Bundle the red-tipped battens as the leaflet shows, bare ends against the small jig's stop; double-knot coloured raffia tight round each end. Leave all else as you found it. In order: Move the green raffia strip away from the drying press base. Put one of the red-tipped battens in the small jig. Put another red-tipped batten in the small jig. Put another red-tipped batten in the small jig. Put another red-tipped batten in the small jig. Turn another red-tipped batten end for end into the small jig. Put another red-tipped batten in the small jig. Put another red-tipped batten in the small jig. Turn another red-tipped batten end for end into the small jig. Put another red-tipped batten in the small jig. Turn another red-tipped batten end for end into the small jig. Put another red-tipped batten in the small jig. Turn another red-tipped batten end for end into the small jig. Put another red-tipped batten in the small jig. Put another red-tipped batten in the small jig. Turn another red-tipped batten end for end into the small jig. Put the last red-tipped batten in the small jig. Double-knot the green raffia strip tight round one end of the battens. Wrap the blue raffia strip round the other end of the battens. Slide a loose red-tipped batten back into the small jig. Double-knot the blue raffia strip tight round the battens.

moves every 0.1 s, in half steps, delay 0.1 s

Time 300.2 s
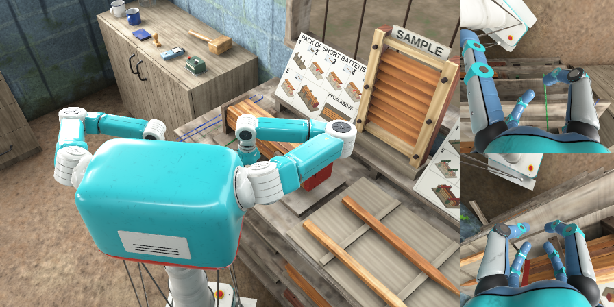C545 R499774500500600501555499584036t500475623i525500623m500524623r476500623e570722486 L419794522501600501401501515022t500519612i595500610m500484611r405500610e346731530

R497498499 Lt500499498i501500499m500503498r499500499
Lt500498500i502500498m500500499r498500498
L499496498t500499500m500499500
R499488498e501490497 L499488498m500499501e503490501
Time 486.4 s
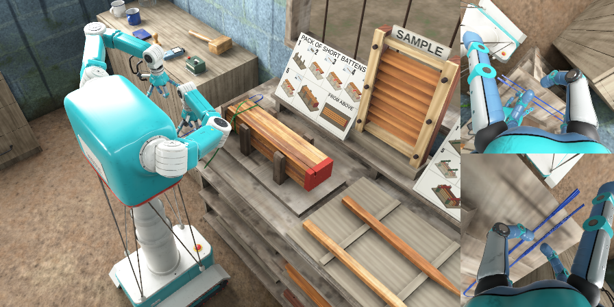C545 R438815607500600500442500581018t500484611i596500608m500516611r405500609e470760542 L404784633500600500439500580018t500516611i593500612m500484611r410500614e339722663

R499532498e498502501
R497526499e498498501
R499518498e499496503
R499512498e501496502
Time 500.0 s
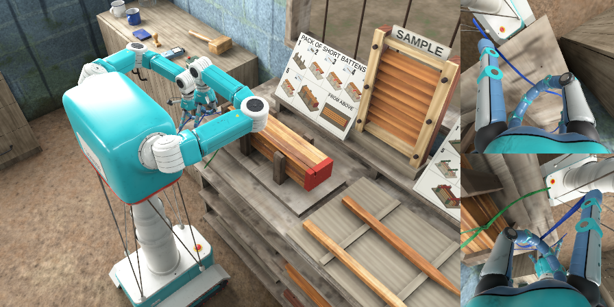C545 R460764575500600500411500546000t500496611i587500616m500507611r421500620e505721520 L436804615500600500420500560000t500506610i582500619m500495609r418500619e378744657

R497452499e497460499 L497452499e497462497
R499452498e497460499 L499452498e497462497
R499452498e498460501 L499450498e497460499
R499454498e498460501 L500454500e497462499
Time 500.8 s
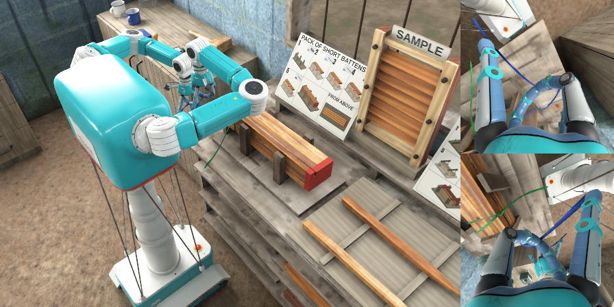C545 R460745575500600500411500546000t500496611i587500616m500507611r421500620e504704520 L436785615500600500420500560000t500506610i582500619m500495609r418500619e377727656

R499462498e500468500 L499462498e499470498
R499464498e500470500 L499462498e499470498
R497464499e500470500 L499462498e497472497
R497468499e500472500 L499468498e496472495
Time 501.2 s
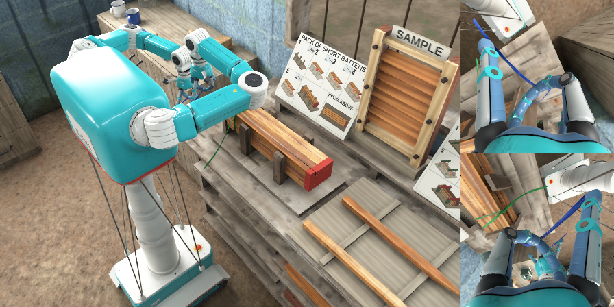C545 R460736575500600500411500546000t500496611i587500616m500507611r421500620e504697520 L436776615500600500420500560000t500506610i582500619m500495609r418500619e377720656

R499480498e500482500 L497480499e497480497
R499492498 Le497496499
hold
hold
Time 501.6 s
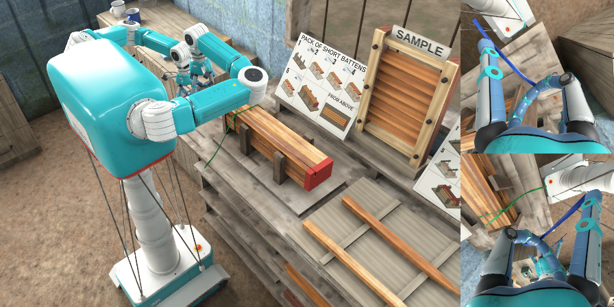C545 R460732575500600500411500546000t500496611i587500616m500507611r421500620e504693520 L436772615500600500420500560000t500506610i582500619m500495609r418500619e377716655

hold
hold
R512480473500512500500e517468476 L498466488500504500500
R525464448500522500500e532438448 L497438478500506500500e511488501
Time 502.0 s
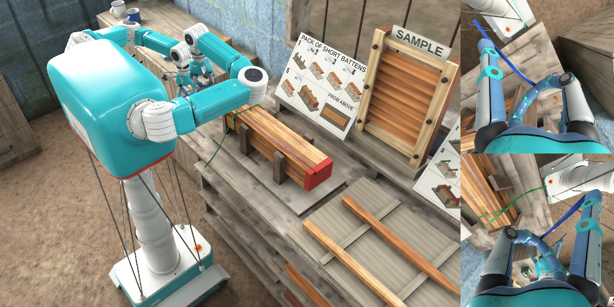C545 R460732575499600500411500546000t500496611i587500616m500507611r421500620e504693520 L436772615500600500420500560000t500506610i582500619m500495609r418500619e377716655

R529456434502524499500e532436437 L498426473500508500500e518468503
R527458433500524500500e529456434 L497428472500508500500
R523466434500524500500 L498428473500508500500
R522474430500524500500 L498428473500508500500
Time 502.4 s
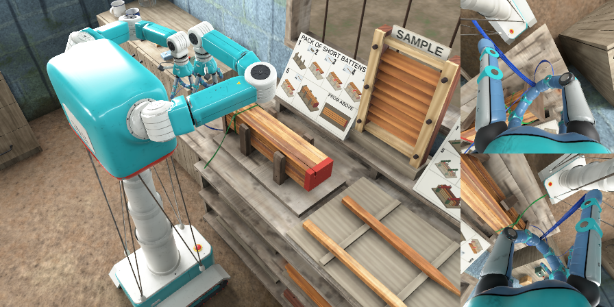C545 R466723561500600501422499562000t500496611i587500616m500507611r421500620e511681507 L436756609500600500424500565000t500506610i582500619m500495609r418500619e381710656

R520482424498522501500 L497428472500510500500e527454498
R517486423497522499500 L498430469500510500500e528438497
R513488424499522498500 L500436460500508500500e535440491
R513490429500520500500 L502440453500508500500e541444483
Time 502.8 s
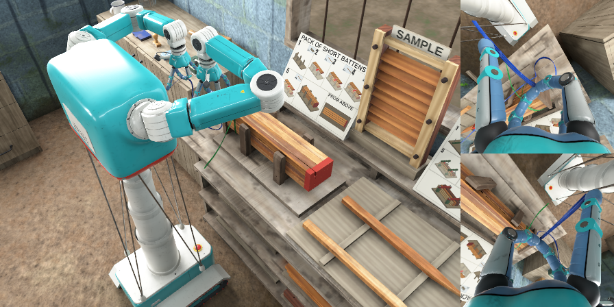C545 R470719544500600500434500575000t500496611i587500616m500507611r421500620e515678492 L436741603500600500429500570000t500506610i582500619m500495609r418500619e386700655

R508492453 L504444446500510500500e542440480
L506446446500510500500
R497498499498500501500 L504448448500510500500
L504446448500508500500
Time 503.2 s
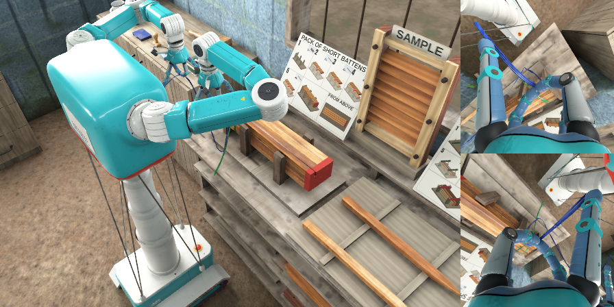C545 R471719536500600501439500579000t500496611i587500616m500507611r421500620e516677481 L437731593500600500433500574000t500506610i582500619m500495609r418500619e395688651

L505446444498508501500e536444467
L504450446498508501500e526436471
L500468468500506500500e517464480
hold
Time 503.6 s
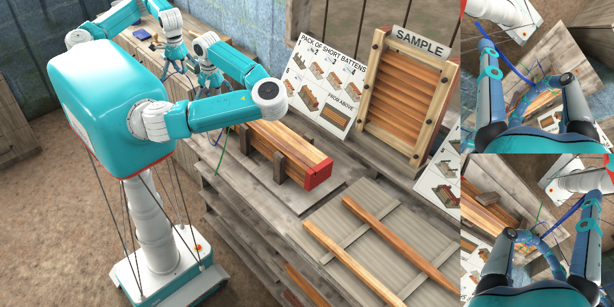C545 R471719536500600500439500579000t500496611i587500616m500507611r421500620e516677481 L438719581500600500438500579000t500506610i582500619m500495609r418500619e403676644

L500498500
hold
hold
hold
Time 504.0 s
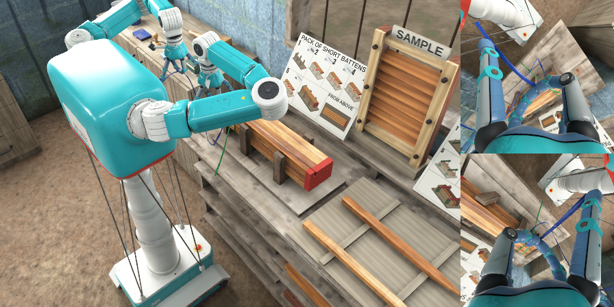C545 R471719537500600500439500579000t500496611i587500616m500507611r421500620e516677481 L438719580500600500439500579000t500506610i582500619m500495609r418500619e404675643

hold
R497496499
hold
hold
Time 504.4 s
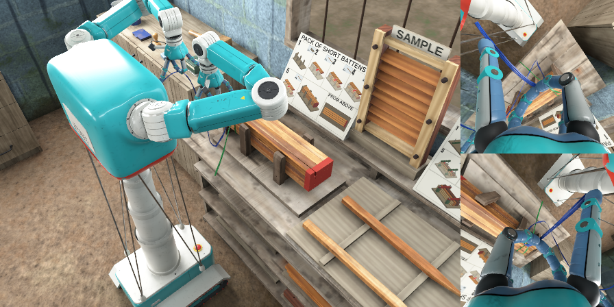C545 R471719537500600500439500579000t500496611i587500616m500507611r421500620e516676481 L438719580500600500439500579000t500506610i582500619m500495609r418500619e404675643

hold
hold
hold
hold
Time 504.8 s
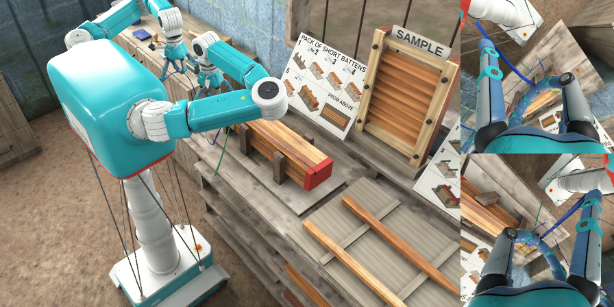C545 R471719537500600500439500579000t500496611i587500616m500507611r421500620e516676481 L438719580500600500439500579000t500506610i582500619m500495609r418500619e404675643

hold
hold
hold
hold
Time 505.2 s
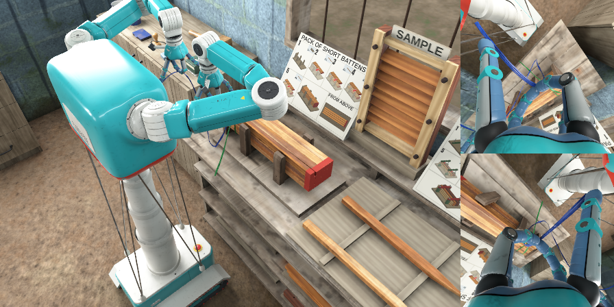C545 R471719537500600500439500579000t500496611i587500616m500507611r421500620e516676481 L438719580500600500439500579000t500506610i582500619m500495609r418500619e404675643

hold
hold
hold
hold
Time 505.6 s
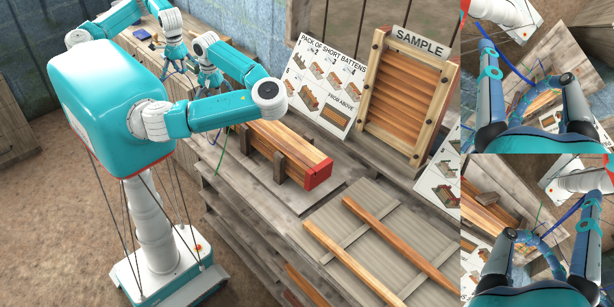C545 R471719537500600500439500579000t500496611i587500616m500507611r421500620e516676481 L438719580500600500439500579000t500506610i582500619m500495609r418500619e404675643

hold
hold
hold
hold
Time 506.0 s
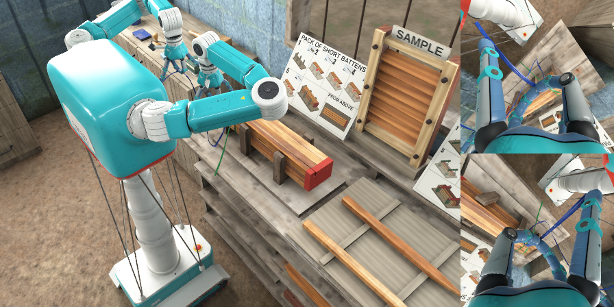C545 R471719537500600500439500579000t500496611i587500616m500507611r421500620e516676481 L438719580500600500439500579000t500506610i582500619m500495609r418500619e404675643

hold
hold
hold
B495500500
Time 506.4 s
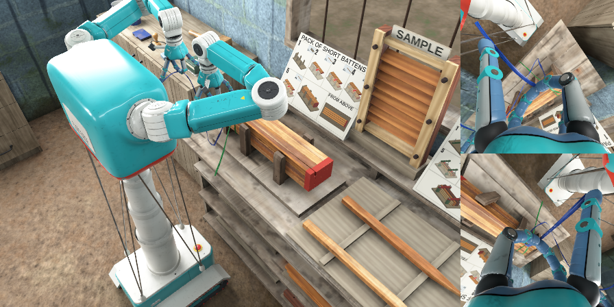C545 R471719537500600500439500579000t500496611i587500616m500507611r421500620e516676481 L438719580500600500439500579000t500506610i582500619m500495609r418500619e404675643

B482500500
R494496496 B467500500
L489494491501500497500 B458500500
L489494493 B458500500
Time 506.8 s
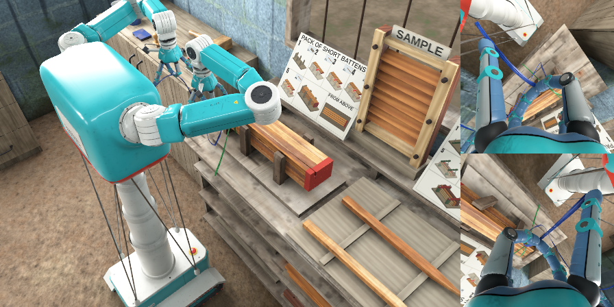C545 R464719531500600500439500579000t500496611i587500616m500507611r421500620e510676476 L430719574499600500439500579000t500506610i582500619m500495609r418500619e398675638

B465500500
B479500500
B492500502
B498500508
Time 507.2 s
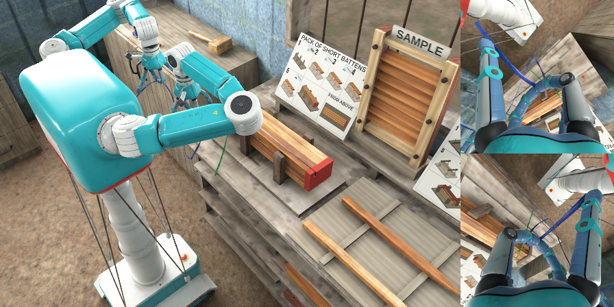C545 R453718522500600500439500579000t500496611i587500616m500507611r421500620e499676467 L420718566501600500439500579000t500506610i582500619m500495609r418500619e387675629

B500500517
B500500525
B500501532
B501502539
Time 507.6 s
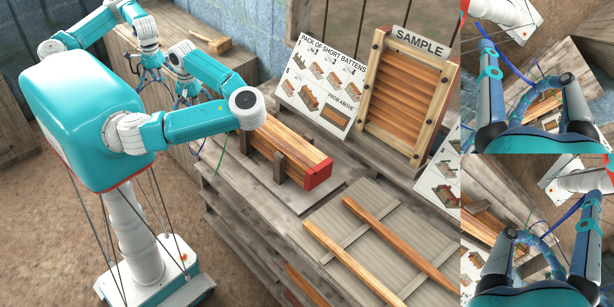C545 R454719526500600500436500577000t500496611i587500616m500507611r421500620e500676472 L418719568500600500436500576000t500506610i582500619m500495609r418500619e382675629

B501503546
R501498504 B501504553
R498498501 L497498499 B500506558
B500508561
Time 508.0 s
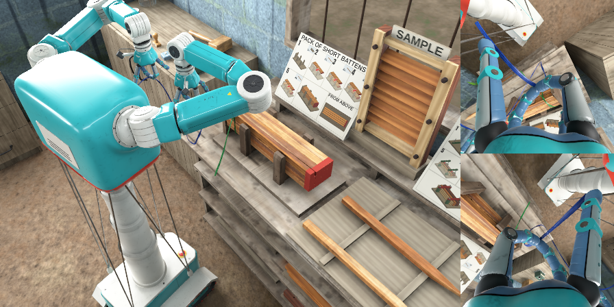C545 R452718538500600500424500565000t500496611i587500616m500507611r421500620e506676489 L410719574500600500424500565000t500506610i582500619m500495609r418500619e366675629

B500510567
R499498503 L499498503 B500512572
B501514576
B502516579
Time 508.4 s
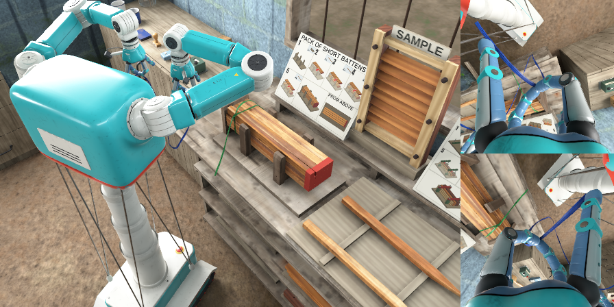C545 R446719552500600500413500549000t500496611i587500616m500507611r421500620e509676515 L398719579500600500413500549000t500506610i582500619m500495609r418500619e345675625

B503519578
B503522579
B504524577
B504526574
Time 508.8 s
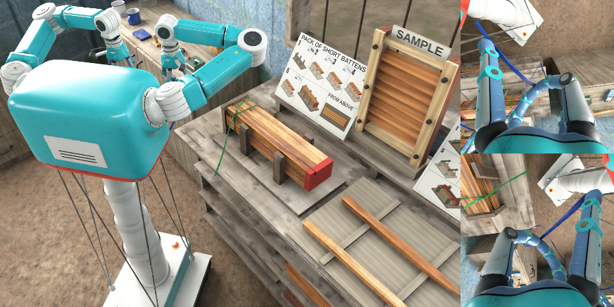C545 R435719569500600500403500525000t500496611i587500616m500507611r421500620e506676548 L382719583500600500403500525000t500506610i582500619m500495609r418500619e320675614

B504529569
B503532566
B502534565
B502537561
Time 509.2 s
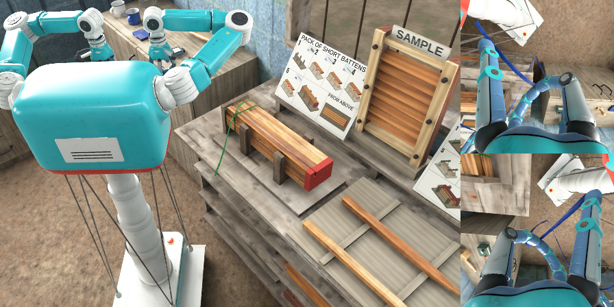C545 R422719584500600500400500501000t500496611i587500616m500507611r421500620e495676581 L367719584500600500400500501000t500506610i582500619m500495609r418500619e299675598

B502539557
B501541548
B501544540
B500546537
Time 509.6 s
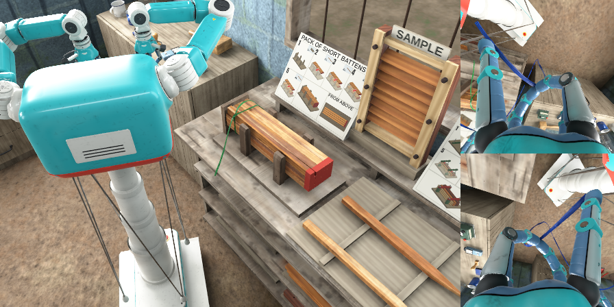C545 R408719594500600500402500480000t500496611i587500616m500507611r421500620e479676607 L354719583500600500402500480000t500506610i582500619m500495609r418500619e284675582

B500548528
B500550522
B499551519
B499553507
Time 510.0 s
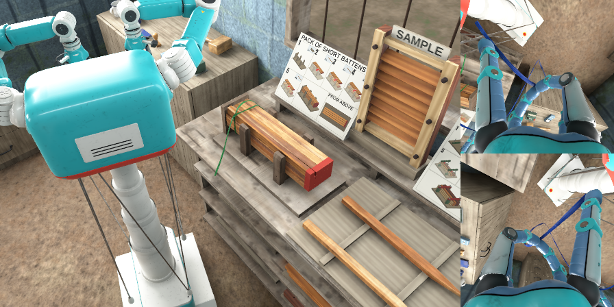C545 R398719599500600500406500467000t500496611i587500616m500507611r421500620e466676623 L346719581500600500406500467000t500506610i582500619m500495609r418500619e276675570

B498553504
B497554499
B494554496
B487554499
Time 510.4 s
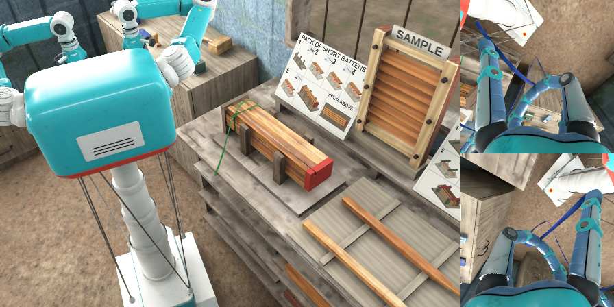C545 R396719600500600500406500466000t500496611i587500616m500507611r421500620e463676626 L344719582500600500406500466000t500506610i582500619m500495609r418500619e275675568

B475551519
B465550525
B457549525
R502496493 B449548525
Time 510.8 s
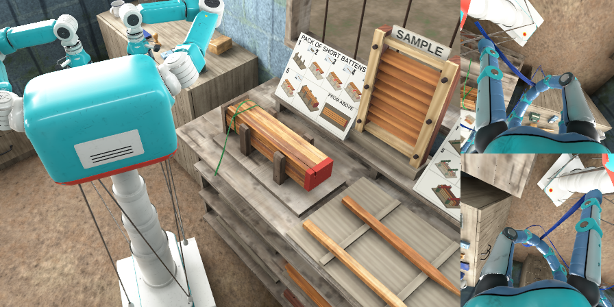C545 R403719589500600500405500470000t500496611i587500616m500507611r421500620e470676614 L350719573500600500405500470000t500506610i582500619m500495609r418500619e279675564

B442547525
B437546525
B432544525
B429543525
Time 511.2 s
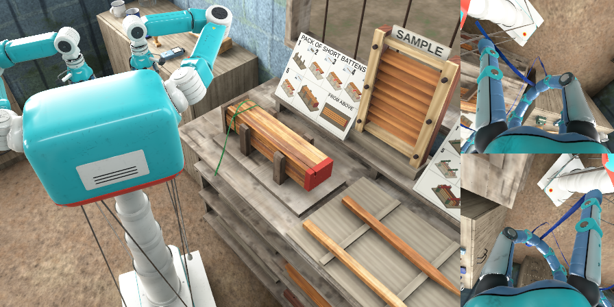C545 R411719566500600500405500470000t500496611i587500616m500507611r421500620e477676592 L358719550500600500405500470000t500506610i582500619m500495609r418500619e286675543

B428542525
B429541525
B432539525
B436538525
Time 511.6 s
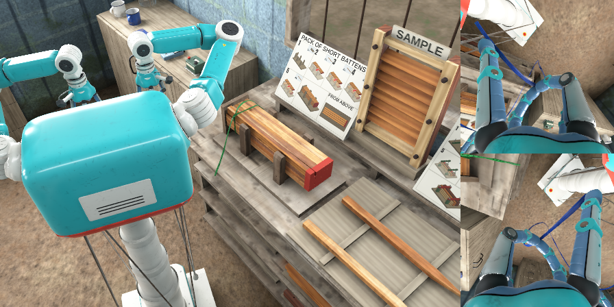C545 R420718538500600500405500470000t500496611i587500616m500507611r421500620e486676565 L367719522500600500405500470000t500506610i582500619m500495609r418500619e295675515

B442537525
B449537525
B457536525
B467536525
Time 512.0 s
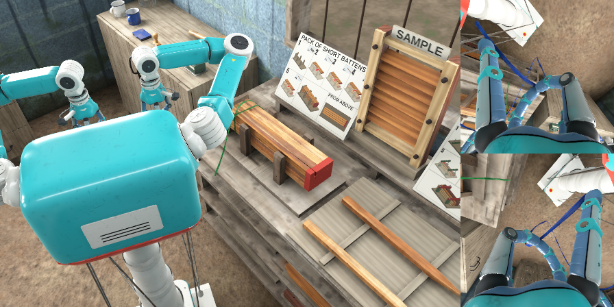C545 R427718517500600500405500470000t500496611i587500616m500507611r421500620e493676543 L374718501500600500405500470000t500506610i582500619m500495609r418500619e303675494

B478536525
B487536525
B493536521
B496536507
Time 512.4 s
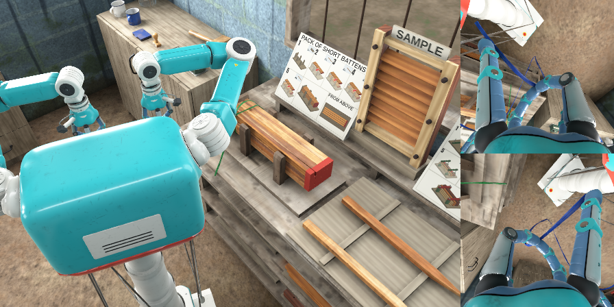C545 R428718512500600500405500469000t500496611i587500616m500507611r421500620e495676536 L375718495500600500405500469000t500506610i582500619m500495609r418500619e305675485

R500498500 L500498500 B496537483
B496537468
B495535467
R501496496 B495534461
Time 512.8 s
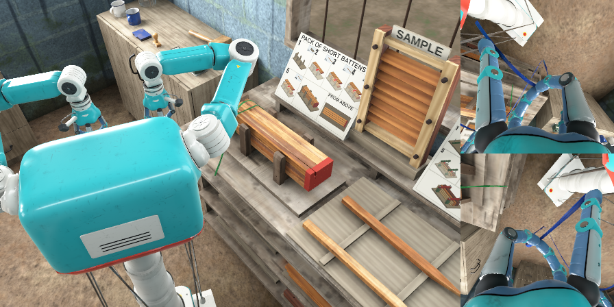C545 R431719511500600500404500473000t500496611i587500616m500507611r421500620e497676533 L378719497500600500404500473000t500506610i582500619m500495609r418500619e306676487

B495532455
B496531449
B496529443
R501498497 L502498499 B496527435
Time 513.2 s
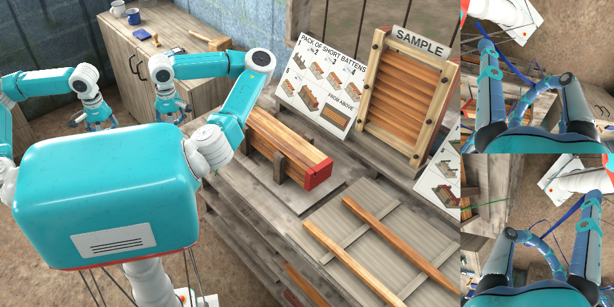C545 R441718506500600500401500487000t500496611i587500616m500507611r421500620e509676519 L386719499500600500401500487000t500506610i582500619m500495609r418500619e313675499

B496525432
R502498499500502500500 B496522431
B497520426
B498517422
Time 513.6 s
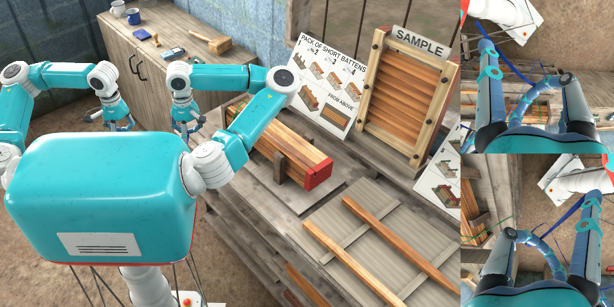C545 R455718495500600500400500509000t500496611i587500616m500507611r421500620e524676494 L400719500500600500400500508000t500506610i582500619m500495609r418500619e328675516

B498515418
B499512415
R501498497 B500509419
L500498500 B500507418
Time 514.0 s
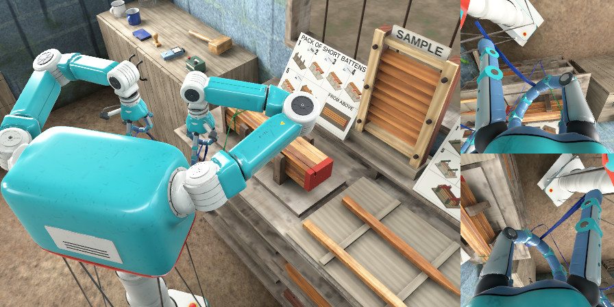C545 R466718483500600500405500530000t500496611i587500616m500507611r421500620e534676464 L413719499500600500404500529000t500506610i582500619m500495609r418500619e349675531

B500504417
Lm500503499 B501501423
B502498427
B503496428
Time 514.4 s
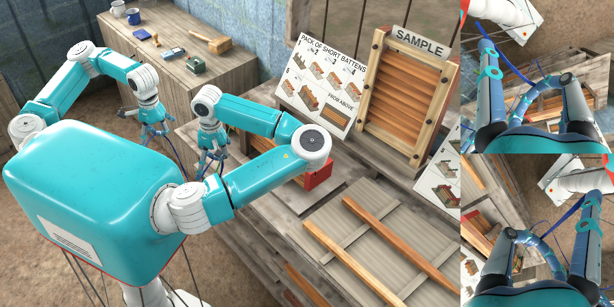C545 R476718465500600500416500554000t500496611i587500616m500507611r421500620e537676432 L429719495500600500415500553000t500507610i582500619m500495609r418500619e373675541

Lt500497499 B503494430
B502492437
Lm500503498 B502490445
Lt500497498 B501487452
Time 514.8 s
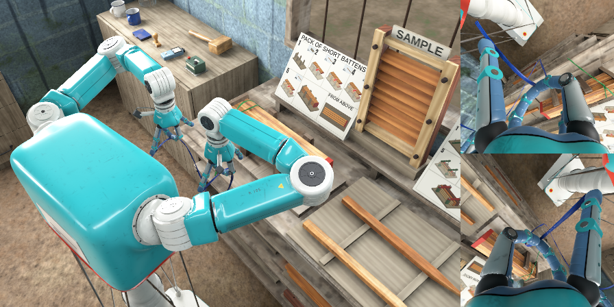C545 R481719451500600500428500570000t500496611i587500616m500507611r421500620e534676406 L441719490500600500428500569000t500506611i582500619m500495610r418500619e396675546

B501486460
B500484466
B499483475
B498482479
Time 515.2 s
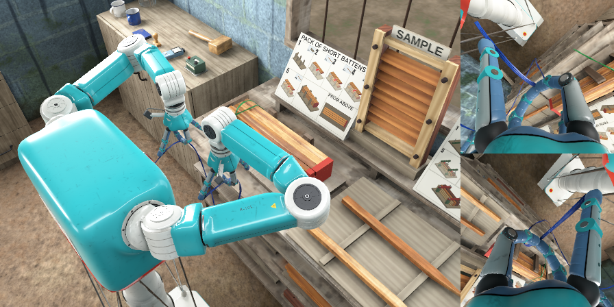C545 R483719444500600500437500578000t500496611i587500616m500507611r421500620e530676390 L449719487500600500436500577000t500506611i582500619m500495610r418500619e411675548

B498481485
B499480491
B505480495
R500498500500498500500 B517479499
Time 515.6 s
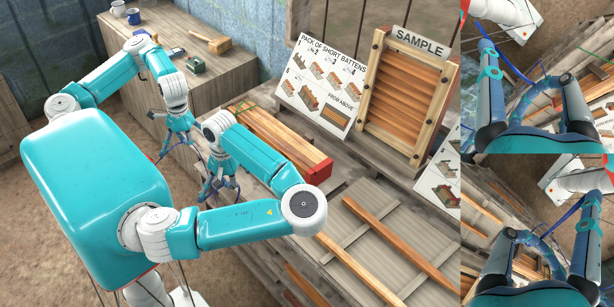C545 R483719441500600500440500580000t500496611i587500616m500507611r421500620e528676386 L450719485500600500439500579000t500506611i582500619m500495610r418500619e416675548

B532479514
R509500510 B544481521
B552482521
B557483521
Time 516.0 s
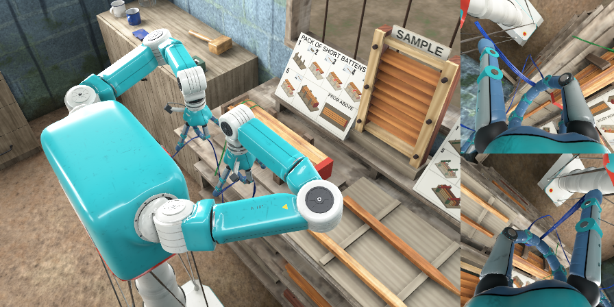C545 R497718448500600500442500582000t500496611i587500616m500507611r421500620e537676389 L465719493500600500442500582000t500506611i582500619m500495610r418500619e432675555

L494496496 B559484522
B556485523
B549486523
B539486523
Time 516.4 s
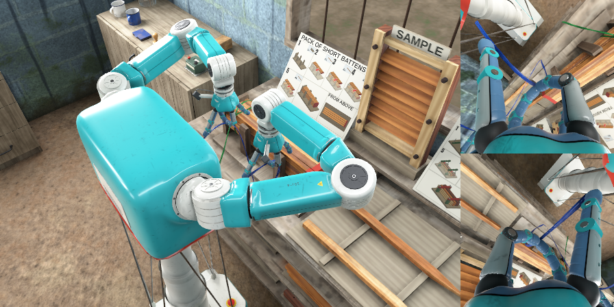C545 R517719462500600500443500582000t500496611i587500616m500507611r421500620e556676403 L485719507500600500442500582000t500506611i582500619m500495610r418500619e452675570

B527486523
R491496492
hold
hold
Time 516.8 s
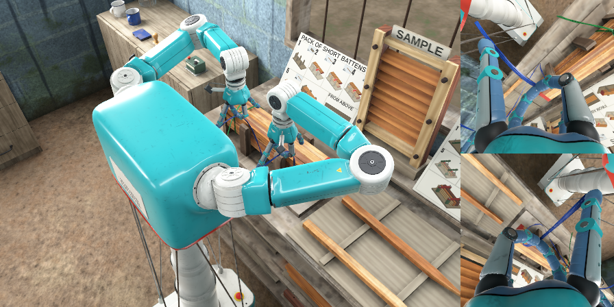C545 R524719469500600500441500580000t500496611i587500616m500507611r421500620e567676412 L492719513500600500440500580000t500506611i582500619m500495610r418500619e458675576

hold
hold
R500498500
hold
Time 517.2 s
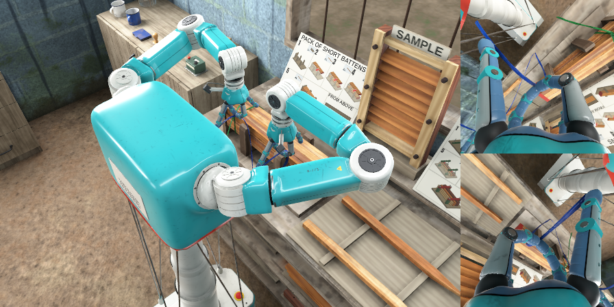C545 R524719470500600500439500579000t500496611i587500616m500507611r421500620e568676414 L491719514500600500439500579000t500506611i582500619m500495610r418500619e457675577

hold
hold
hold
B500500500
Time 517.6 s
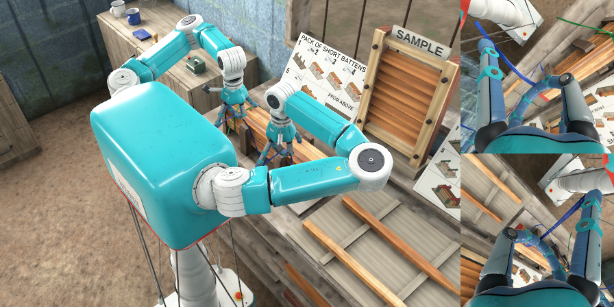C545 R524718470500600500439500579000t500496611i587500616m500507611r421500620e568676414 L490719514500600500439500579000t500506611i582500619m500495610r418500619e456675577

hold
hold
hold
hold
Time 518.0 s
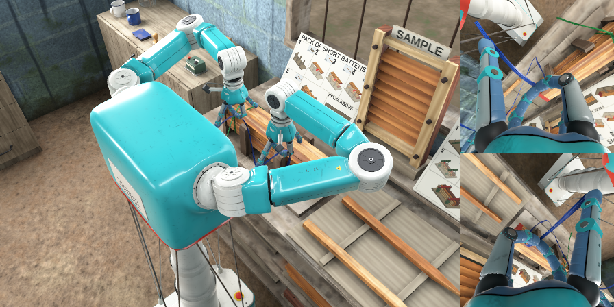C545 R524718470500600500439500579000t500496611i587500616m500507611r421500620e568676414 L490719514500600500439500579000t500506611i582500619m500495610r418500619e456675577

hold
hold
hold
hold
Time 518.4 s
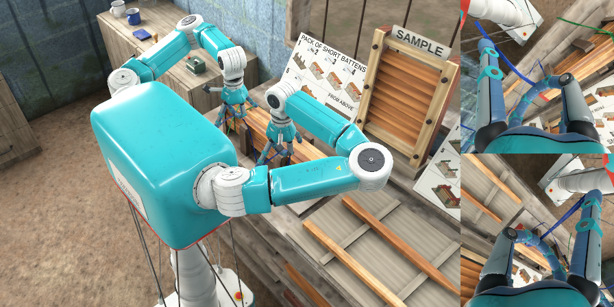C545 R524719470500600500439500579000t500496611i587500616m500507611r421500620e568676414 L490719514500600500439500579000t500506611i582500619m500495610r418500619e456675577

hold
hold
hold
hold
